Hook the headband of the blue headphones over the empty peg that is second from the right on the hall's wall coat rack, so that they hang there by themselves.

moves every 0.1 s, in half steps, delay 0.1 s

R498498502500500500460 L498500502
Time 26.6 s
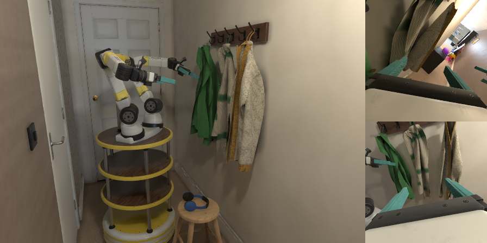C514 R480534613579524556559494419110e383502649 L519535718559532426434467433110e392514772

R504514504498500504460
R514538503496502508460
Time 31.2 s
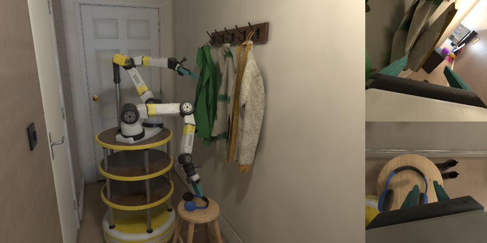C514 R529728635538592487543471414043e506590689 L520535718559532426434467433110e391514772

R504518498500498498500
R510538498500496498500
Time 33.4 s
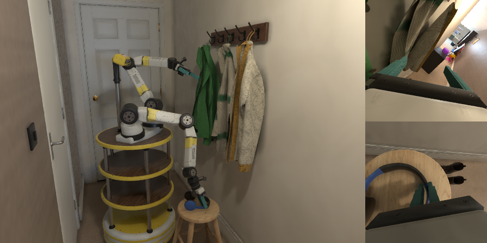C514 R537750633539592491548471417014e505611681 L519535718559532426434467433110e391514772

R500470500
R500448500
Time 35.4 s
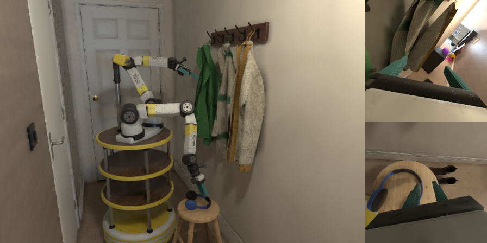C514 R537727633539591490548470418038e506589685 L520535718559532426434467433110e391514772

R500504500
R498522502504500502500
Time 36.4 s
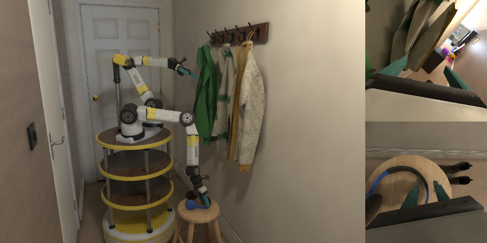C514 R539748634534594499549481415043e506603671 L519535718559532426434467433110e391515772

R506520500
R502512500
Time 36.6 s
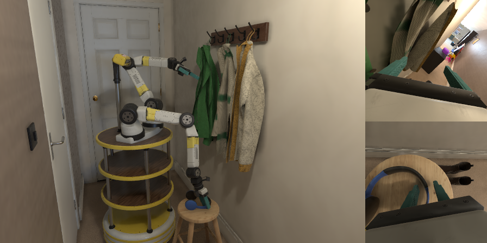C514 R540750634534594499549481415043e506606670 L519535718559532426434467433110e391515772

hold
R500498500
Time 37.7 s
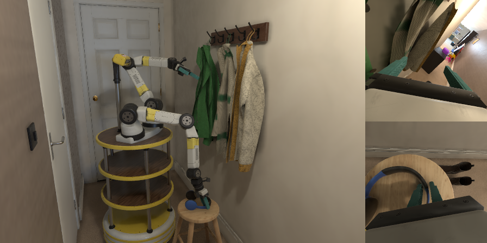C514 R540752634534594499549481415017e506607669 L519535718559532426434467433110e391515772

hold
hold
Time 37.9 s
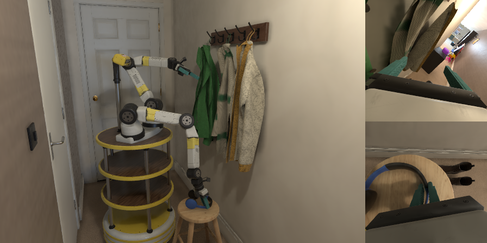C514 R541751634534594500550482415014e506607668 L519535718559532426434467433110e391515772

R500492500
R500478500
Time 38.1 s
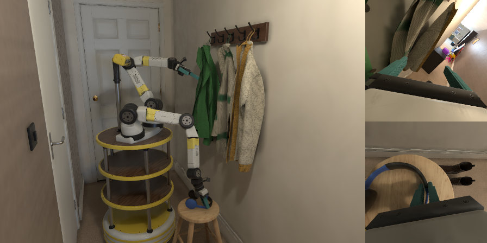C514 R540751634534594500550482415014e506607668 L519535718559532426434467433110e391514772

R500460498
R500442498e505452518
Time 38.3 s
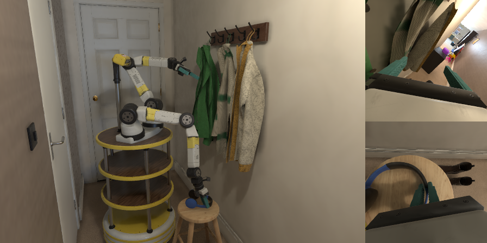C514 R540749635534594500550482415013e506605668 L520535718559532426434467433110e391514772

R500428500e503438518
R500418500e501426512
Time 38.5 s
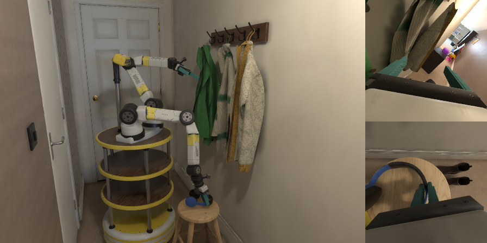C514 R540745634534594500550482415012e507599670 L520535718559532426434467433110e391514772

R500420500e498426502
R498432500
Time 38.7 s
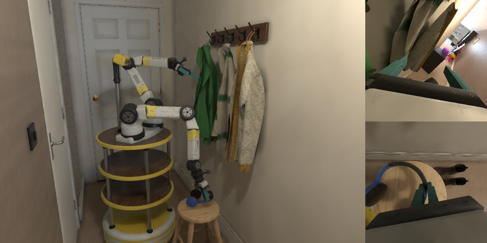C514 R541735634535594499549480415011e507592672 L520535718559532426434467433110e391515772

R498456500
R498480500
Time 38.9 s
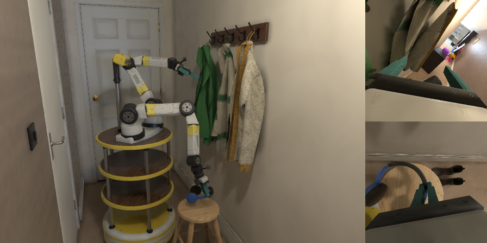C514 R541729634535594499549480415011e507584672 L519535718559532426434467433110e391515772

hold
hold
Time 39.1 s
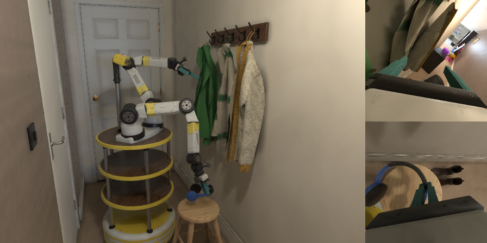C514 R541725634534594499549481415011e506582672 L519535718559532426434467433110e391515772

hold
R498494500502500500500
R498474496
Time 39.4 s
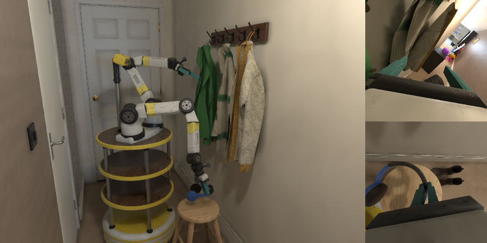C514 R541725634535594499549481415011e506582672 L520535718559532426434467433110e391515772

R498448492502498500500
R499424486504496498500
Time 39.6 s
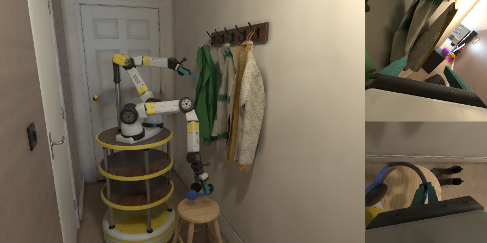C514 R541721634535594499549481415011e506580672 L520535718559532426434467433110e391515772

R501408478506496496500
R505398474506494494500e474418467
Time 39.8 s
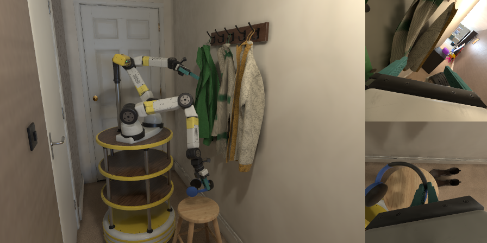C514 R541713632536593501551481416011e505573670 L520535718559532426434467433110e391515772

R507394476508492492500
R509394478508492490500
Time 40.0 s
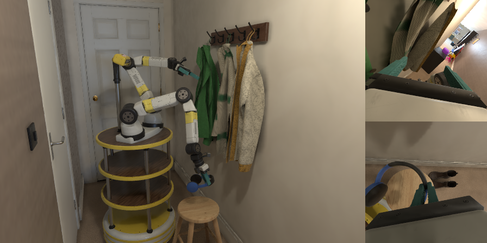C514 R542701629539592504552481417011e502563667 L519535718559532426434467433110e391515772

R511394477507492488500
R511392481507490488500
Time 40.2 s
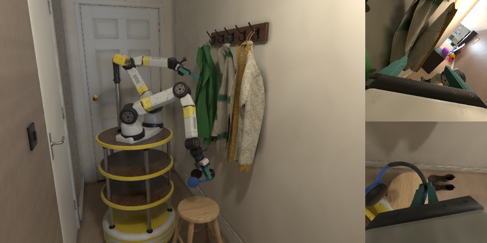C514 R543690627542590507554481418011e498554663 L519535718559532426434467433110e391515772

R509390484507490488500e457430478
R509390486507490488500e457436484
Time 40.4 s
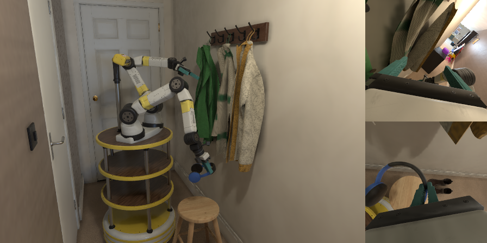C514 R544681625545589510556481419011e493546659 L519535718559532426434467433110e391514772

R509392488507490488500e453438484
R507392488507490486500e451442484
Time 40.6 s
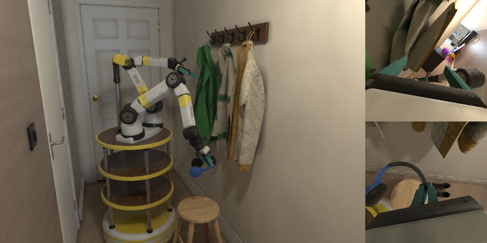C514 R545666623550585515558480421011e488538658 L519535718559532426434467433110e391514772

R507390488505490486500
R506390490505490486500
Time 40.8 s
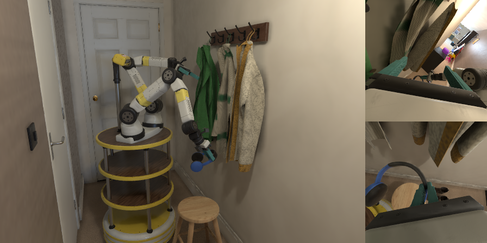C514 R546658622553583518560478423011e483531656 L519535718559532426434467433110e391514772

R506388490505490484500
R506388490503492484500e448454495
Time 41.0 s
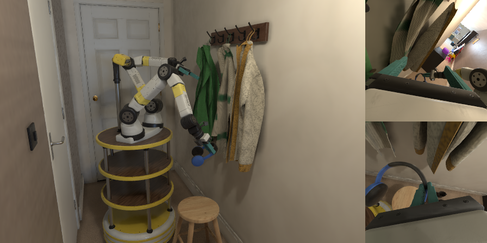C514 R547643620558579522562476425011e477525655 L519535718559532426434467433110e391514772

R506390492503492484500e450458500
R506390494503492484500e450462498
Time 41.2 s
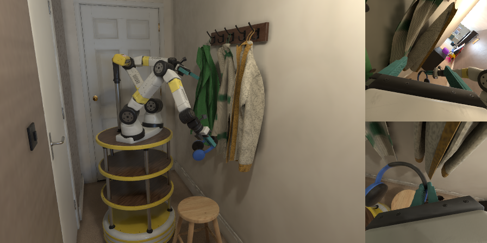C514 R548634619561576524562473426011e470520654 L519535718559532426434467433110e391514772

R506388492501492484500e448464497
R504388492501492484500e448466498
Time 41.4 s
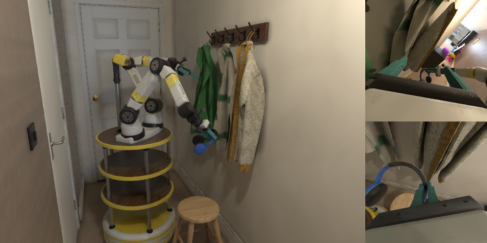C514 R548619618565571527563469428011e465515654 L519535718559532426434467433110e391514772

R504388494501492484500e452470498
R506388496499492482500e452474498
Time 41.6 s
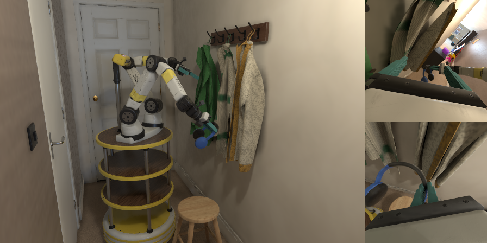C514 R549607618569567529563465430011e459511654 L519535718559532426434467433110e391514772

R508388496499492482500e454476498
R508388496499494482500e456480498
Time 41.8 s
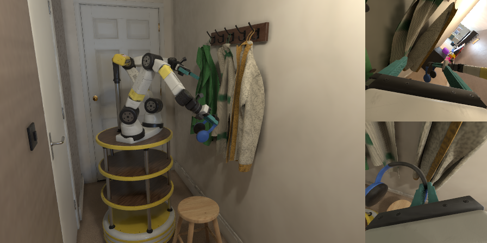C514 R550595617572562530562461433011e453508654 L519535718559532426434467433110e391514772

R508388496499494482500e458482500
R508388498499496480500e462484500
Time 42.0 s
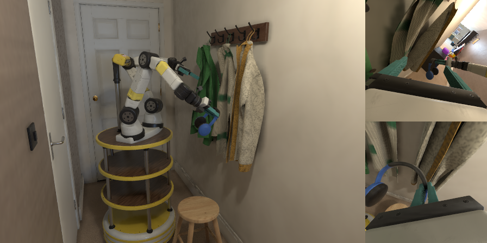C514 R551583616575558532561456434011e448506654 L519535718559532426434467433110e391514772

R510388500497496480500e464486502
R512386501497496480500e466488502
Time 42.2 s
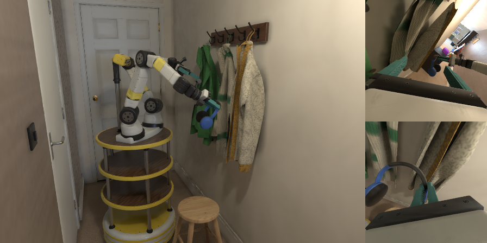C514 R552574616578554532560452435011e443504654 L519535718559532426434467433110e391514772

R510386504499496480500e470490501
R510388506499496478500e474492501
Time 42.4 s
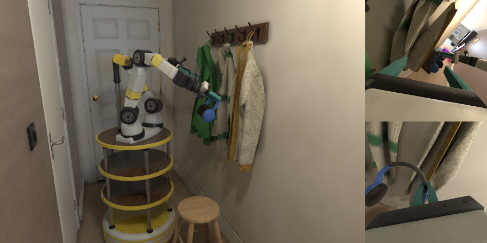C514 R554558616582547533556446437011e439502654 L519535718559532426434467433110e391514772

R512386507497498478500
R512388509499498478500
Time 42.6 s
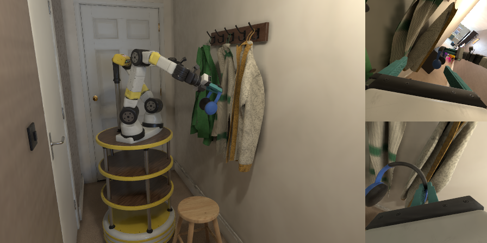C514 R555546617585541533552441439011e436501654 L519535718559532426434467433110e391514772

R513386511499498478500
R511388514499498478500
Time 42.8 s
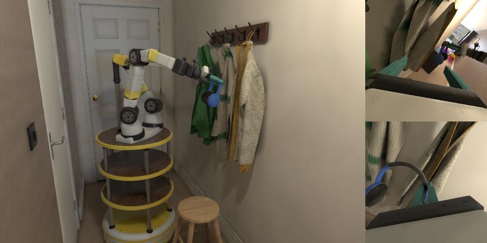C514 R556534618588534534548437439011e433500654 L519535718559532426434467433110e391514772

R511388518499498478500
R511388519501498478500
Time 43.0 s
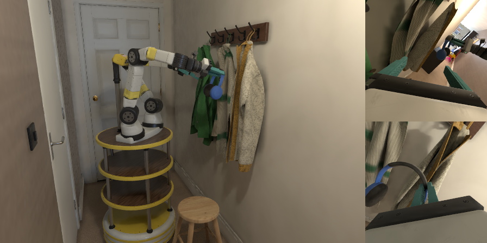C514 R558522619590527534543432440011e431500654 L519535718559532426434467433110e391514772

R511386521501498476500
R509388524501496476500
